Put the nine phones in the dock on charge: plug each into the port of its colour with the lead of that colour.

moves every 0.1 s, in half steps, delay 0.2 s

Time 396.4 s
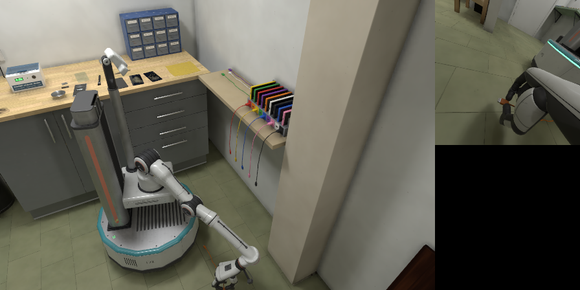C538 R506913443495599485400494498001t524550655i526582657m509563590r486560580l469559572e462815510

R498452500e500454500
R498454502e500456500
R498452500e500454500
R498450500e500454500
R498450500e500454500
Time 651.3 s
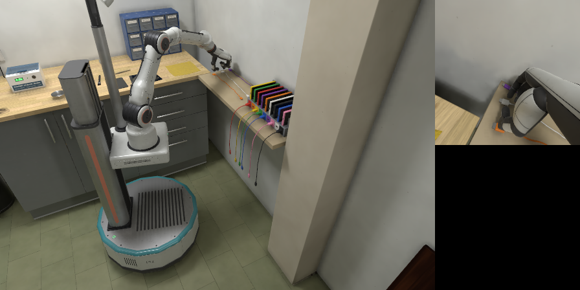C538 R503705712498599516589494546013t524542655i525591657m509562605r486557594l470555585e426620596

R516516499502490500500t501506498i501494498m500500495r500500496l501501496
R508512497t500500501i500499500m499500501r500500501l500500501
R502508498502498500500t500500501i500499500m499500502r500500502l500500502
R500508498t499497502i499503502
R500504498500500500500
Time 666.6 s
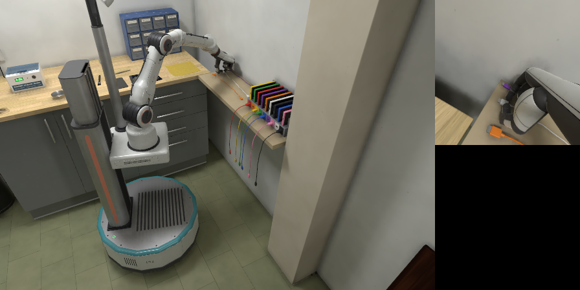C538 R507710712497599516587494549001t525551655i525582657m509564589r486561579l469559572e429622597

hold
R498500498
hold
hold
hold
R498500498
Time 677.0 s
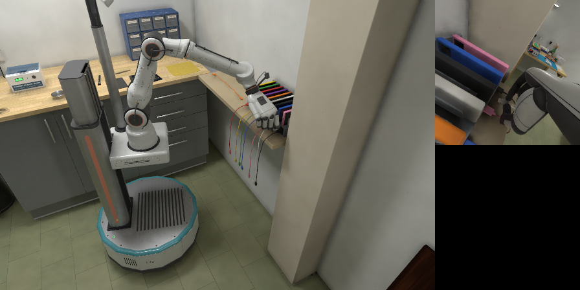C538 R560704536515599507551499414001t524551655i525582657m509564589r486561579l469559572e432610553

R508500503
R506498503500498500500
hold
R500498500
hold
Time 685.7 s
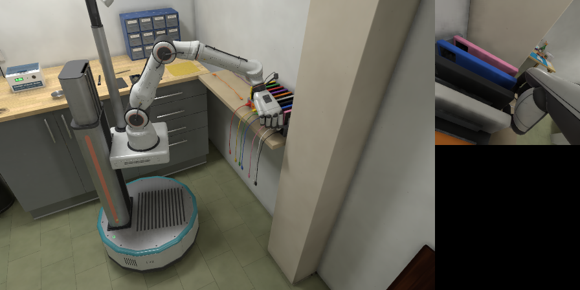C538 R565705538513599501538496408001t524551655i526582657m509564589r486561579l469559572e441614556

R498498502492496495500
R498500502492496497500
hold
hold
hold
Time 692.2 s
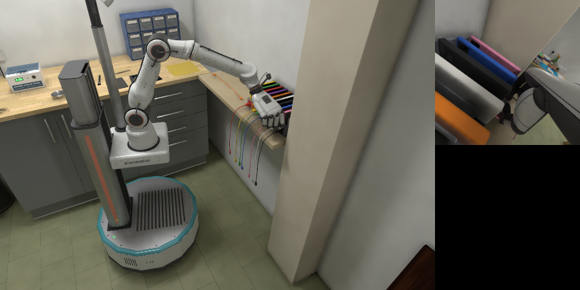C538 R565705538514599501557493418001t525551655i526582657m509564589r486561579l469559572e436611554

R496498496
R496498498500496500500
R496498498500492500500
R498496498500490500500
R498498498500490500500
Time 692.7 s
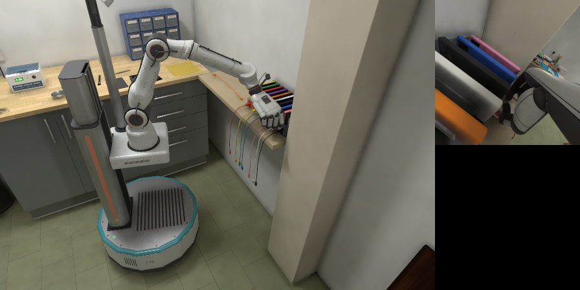C538 R564705538514599502559493419001t525551655i526582657m509564589r486561579l469559572e435611554

R498498498500490500500
R498498498500492500500
R500498500
R502498500
hold
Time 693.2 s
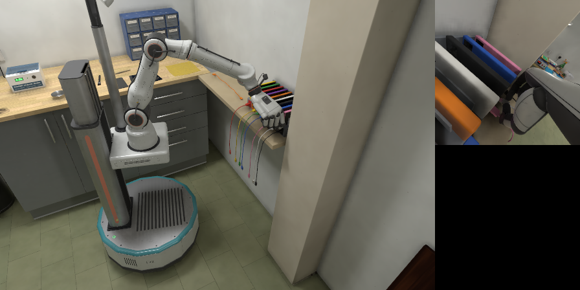C538 R564705538513599503565493424001t525551655i526582657m509564589r486561579l469559572e434610553

R500498500
R500498502
Rt500509497i501491496
hold
hold
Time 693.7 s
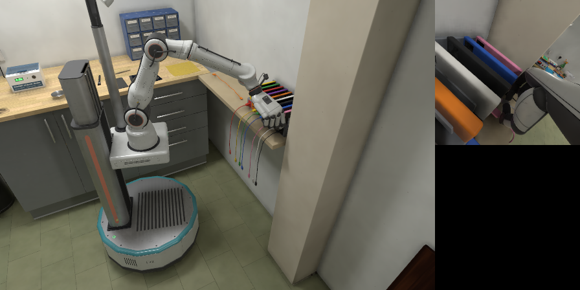C538 R565705538513599503565493424001t525551655i526582657m509564589r486561579l469559572e434611553

hold
hold
hold
hold
hold
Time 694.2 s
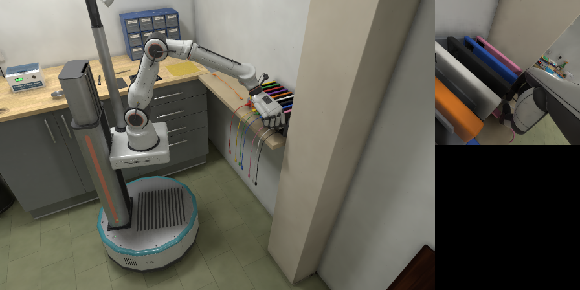C538 R565705538513599503565493424001t525551656i526582657m509564589r486561579l469559572e434611553

hold
R498498498500502500500
R498498498500504500500
R498498500500506500500
R498498500500506500500
R500498500
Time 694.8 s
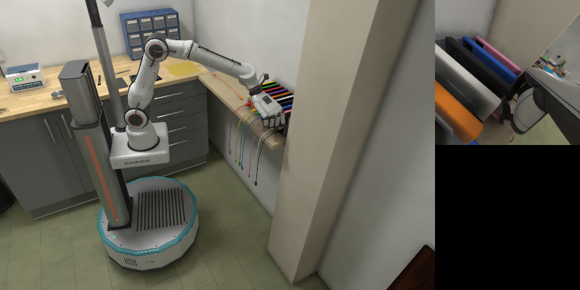C538 R565705538513599502563493423001t525551656i526582657m509564589r486561579l469559572e434611553

R500498500500502498500
R500498502
hold
hold
hold
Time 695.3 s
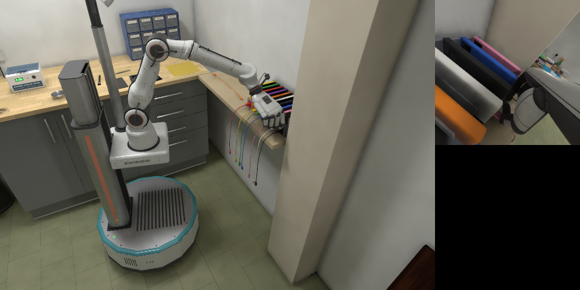C538 R566705538514599502561493421001t525551656i526582657m509564589r486561579l469559572e435611554

hold
hold
R498498500
R498498498500504500500
R498498498500506500500
R498498500500508500500t501510494
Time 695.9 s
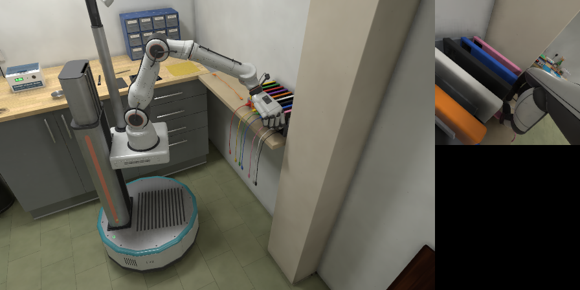C538 R566705538514599502561493421001t525551656i526582657m509564589r486561579l469559572e435611554

R498498500500508500500
hold
hold
hold
hold
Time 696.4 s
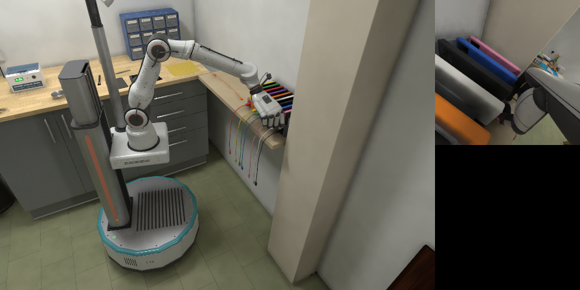C538 R566705538514599501556493418001t524551655i526582657m509564589r486561579l469559572e436612554

hold
hold
R496498498500504500500
R496498498500506500500
R498498500502508502500
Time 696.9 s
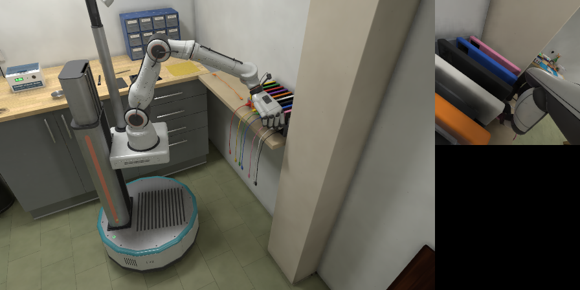C538 R566705538514599501557493418001t524551655i526582657m509564589r486561579l469559572e436612554

R498498500502510502500
R498498500502510500500
R498498500500508500500
hold
hold
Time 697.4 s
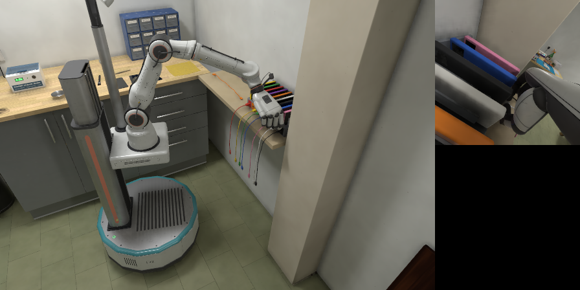C538 R565705538514599502550494413001t524551655i526582657m509564589r486561579l469559572e438612555

R498498498
hold
hold
R498498500
hold
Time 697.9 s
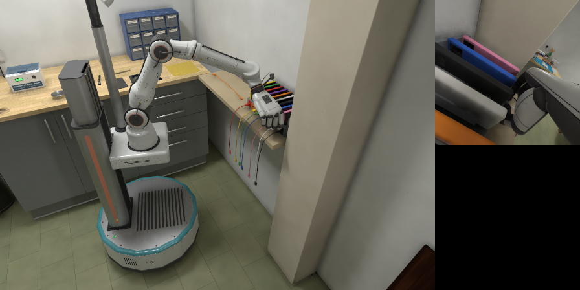C538 R565705538513599501548494413001t524551655i526582657m509564589r486561579l469559572e439613555

hold
R496498498
hold
R496498498500494500500
R494498500500488500500
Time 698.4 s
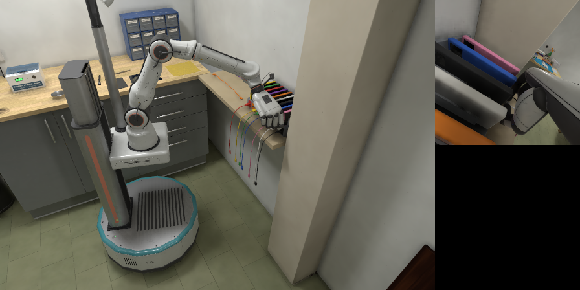C538 R565705538513599501548494413001t524551655i526582657m509564589r486561579l469559572e438613555

R494498498500486498500
R496498498500486498500
R498498500500490500500
R500498502500494500500
hold
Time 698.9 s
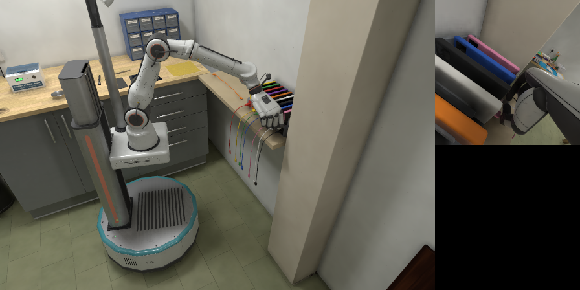C538 R564705538514599502557494418001t524551655i526582657m509564589r486561579l469559572e435611554

R500498500
hold
hold
hold
hold
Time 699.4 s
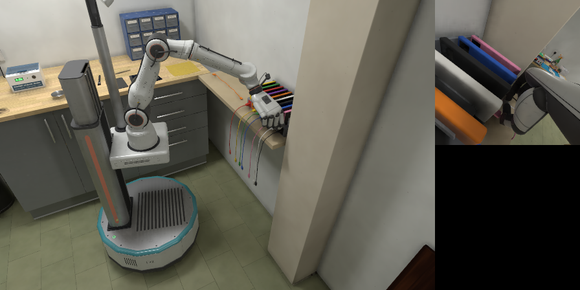C538 R565705538513599502559494419001t524551655i526582657m509564589r486561579l469559572e435611554

hold
R500496498
hold
R500496500
R500498502
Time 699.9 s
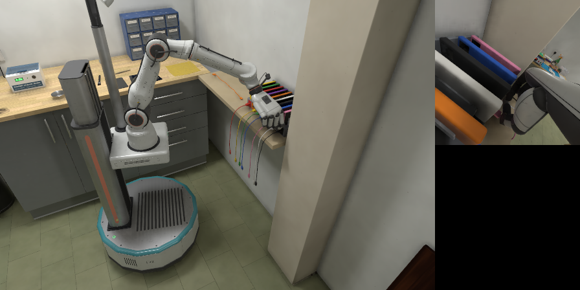C538 R565705538513599502559494419001t524551655i526582657m509564589r486561579l469559572e435611554

hold
R500498500
R500498500
R500498500
hold
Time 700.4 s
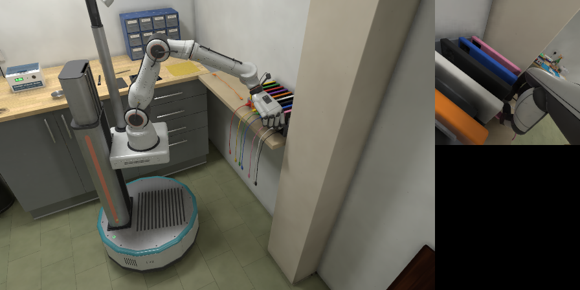C538 R566705538513599502559494419001t524551655i526582657m509564589r486561579l469559572e436611554

hold
hold
hold
hold
R498498502
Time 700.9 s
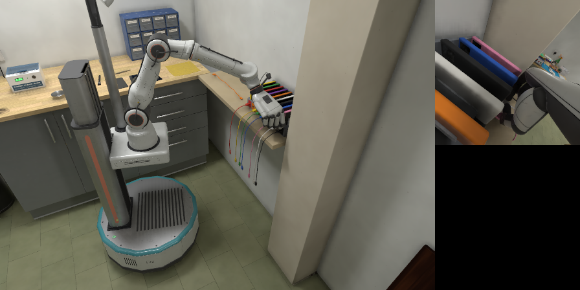C538 R566705538513599502559494419001t524551655i526582657m509564589r486561579l469559572e436611554

hold
R500498502
hold
hold
hold
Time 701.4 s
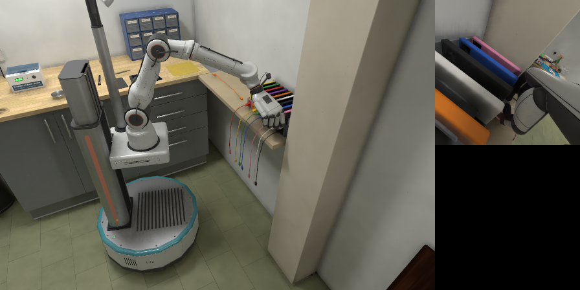C538 R566705538513599502559494419001t523551655i525582657m509564589r486561579l469559572e436611554

Rt502509496
hold
hold
hold
hold
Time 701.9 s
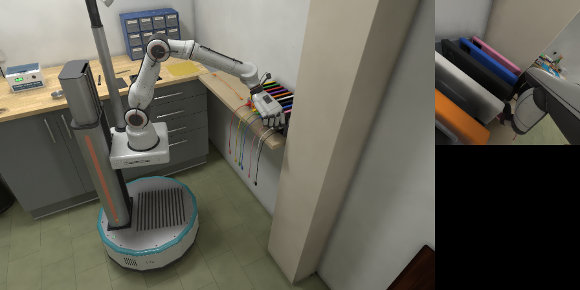C538 R566705538513599502559494419001t523551655i525582657m509564589r486561579l469559572e436611554

hold
R500498500500502500500
R498498500500504500500
R498498502500508500500
R498498502500510500500
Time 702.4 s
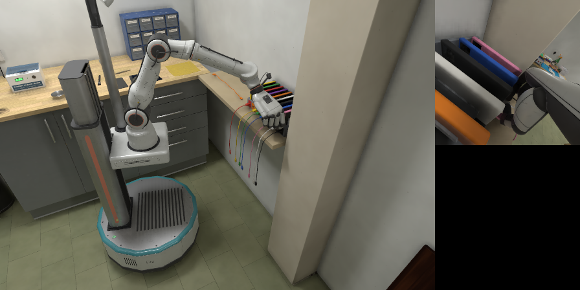C538 R566705538513599502558494419001t523551655i525582657m509564589r486561579l469559572e436612554

R498498500502510500500
R500498500502510500500
R500498500500508500500
R498500500500506500500
R498498500500504500500
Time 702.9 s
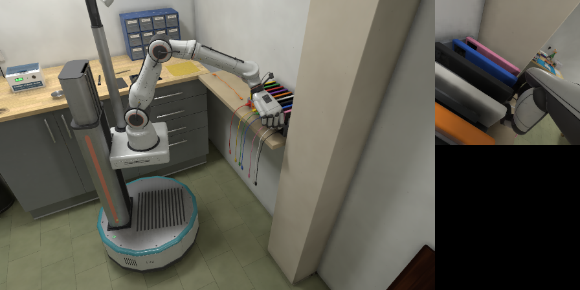C538 R566705539514599502551495414001t523551655i525582657m509564589r486561579l469559572e438612555

hold
hold
hold
hold
hold
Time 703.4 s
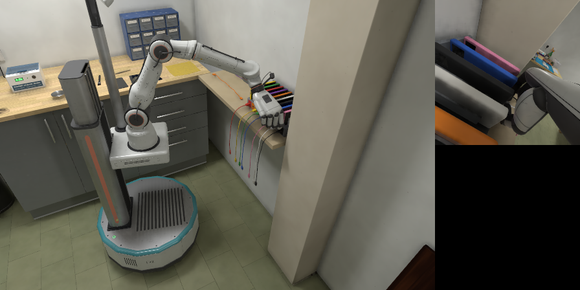C538 R566705539514599501549495413001t523551655i525582657m509564589r486561579l469559572e439613555

R498498498
hold
R500498498
R500498498
hold
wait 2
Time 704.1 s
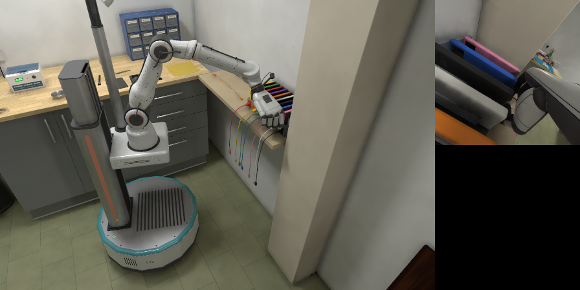C538 R566705538514599501549495413001t523551655i525582657m509564589r486561579l469559572e439613555

hold
R498498498500502500500
R498498500502506500500
R498498500502508500500
R498500502502510500500
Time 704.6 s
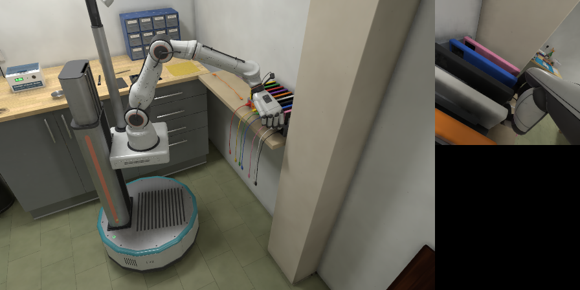C538 R566705538514599501548495413001t523551655i525582657m509564589r486561579l469559572e439613555

R498500502502510500500
hold
R498498500500502500500
R498498500500502500500t504509496
hold
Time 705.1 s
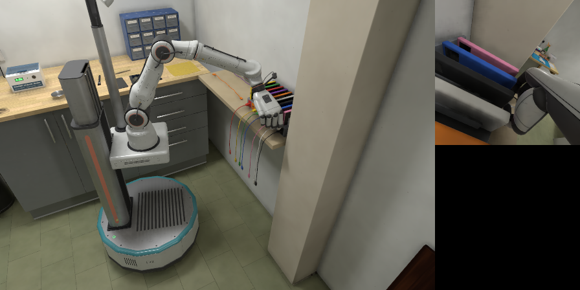C538 R566705539514599502542496409001t523551655i525582657m509564589r486561579l469559572e440613556

hold
R498498500498498498500
R498498500496498496500
R498498502494498495500
R500498502494498495500
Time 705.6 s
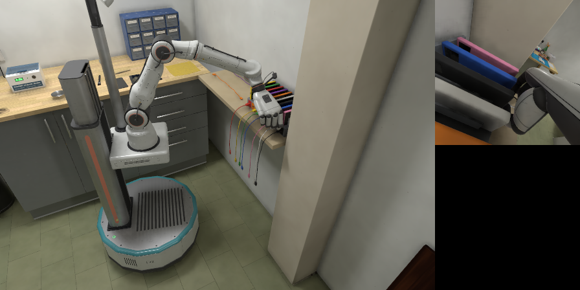C538 R566705539514599502541495409001t525551655i525582657m509564589r486561579l469559572e440613556

hold
hold
hold
hold
hold
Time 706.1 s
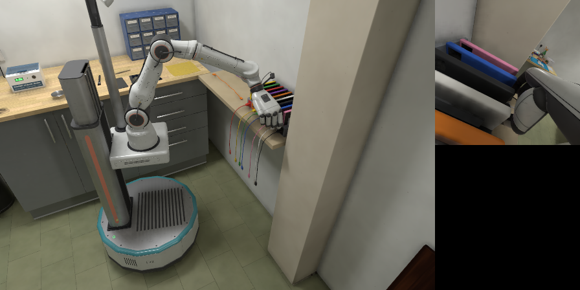C538 R566704539518598498542491410001t525551655i525582657m509564589r486561579l469559572e439613556

hold
hold
hold
hold
hold
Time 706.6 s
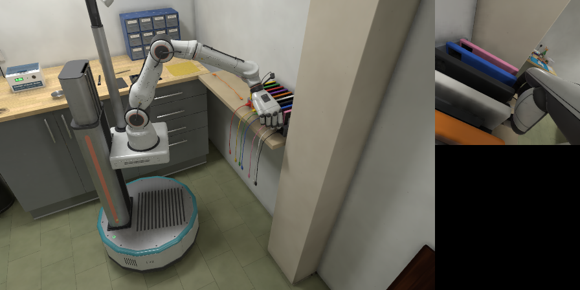C538 R566704539518598498542491410001t525551655i525582657m509564589r486561579l469559572e439613556

Rt502514494i503487493m500499501r500500501l501500501
R498500500502498500500t502518491i503483490
R498498500502496500500l501500500
R500498500502494500500t502519490i504482489m500501499r499501499
R500498500502494500500
R500498500502496498500
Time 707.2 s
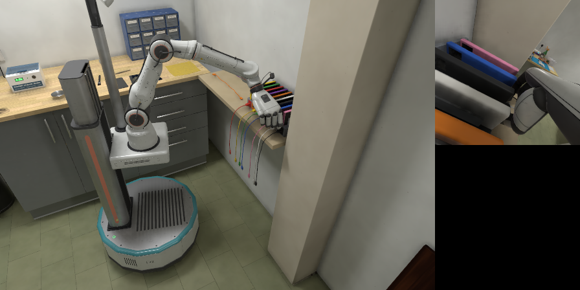C538 R566704539518598499544491410000t525551655i525582657m509563590r486561580l469559573e438613556

R498498500502496498500
R498498500
R498498502500498500500
hold
R498498500
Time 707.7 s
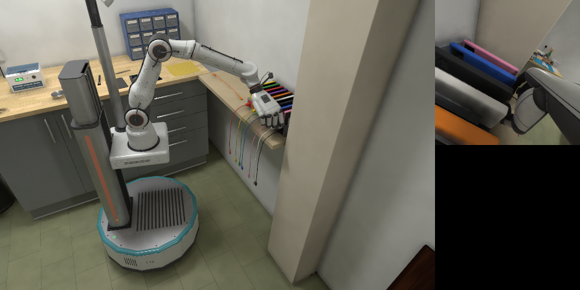C538 R566704539518598501547492412000t523552655i528582657m509564589r485561580l469559572e437612555

hold
hold
hold
R500498500
R500498502502502498500
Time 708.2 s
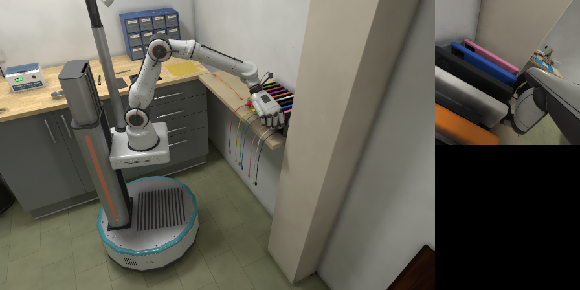C538 R566704539518598501547492412000t523552655i528582657m509564589r485561580l469559572e437612555

Rt505518490
R498498502500502498500
hold
R500498504500502500500
R500498504502502500500
